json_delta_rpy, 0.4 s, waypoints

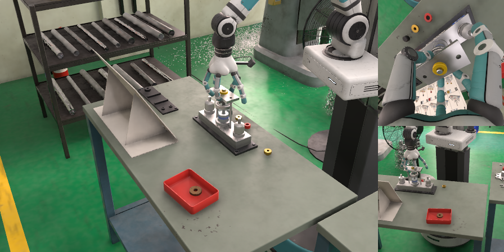R 536 29 174, 0 0 -100, 95 32 0, 57, tips 0 -38 147, 89 -29 145, 21 29 146, -21 29 146, -90 -29 145. Base. Camera 906 1274 857, -16 -83 -54, -98 21 -3

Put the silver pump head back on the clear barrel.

{"arm": {"position": {"x": -0.6, "y": 0.4, "z": -23.6}, "rotation": {"roll": 0.0, "pitch": -0.1, "yaw": 0.0}, "grip": 0.26, "thumb": {"thumb_x": 0.0, "thumb_y": 15.7, "thumb_z": -5.7}, "index": {"index_x": 0.5, "index_y": -0.1, "index_z": -0.2}, "middle": {"middle_x": -1.2, "middle_y": -11.8, "middle_z": -3.9}, "ring": {"ring_x": 1.1, "ring_y": -11.8, "ring_z": -4.0}, "little": {"little_x": -0.4, "little_y": -0.2, "little_z": -0.2}}}
